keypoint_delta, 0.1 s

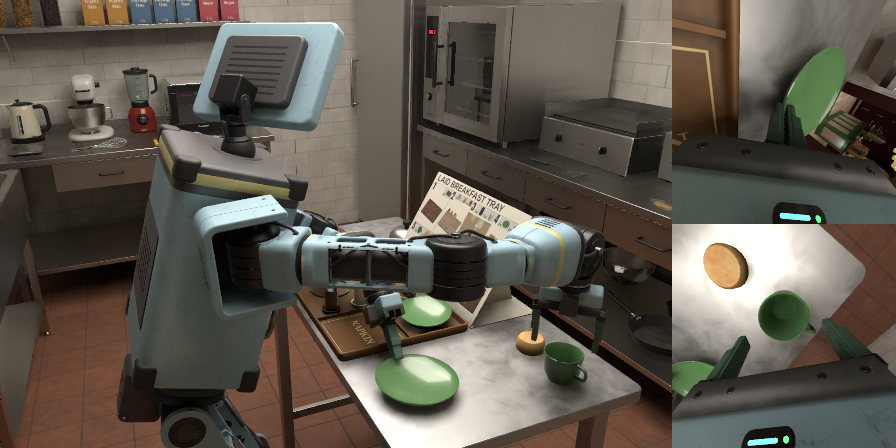R 441 643 995, 0 100 0, 91 1 -42, 102. L 113 712 1058, 23 74 -63, 25 -67 -70, 3. Base. Camera 742, -1 36 93, 100 3 0

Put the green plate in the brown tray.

R500500500 L498473513497500500500494494 B500500500
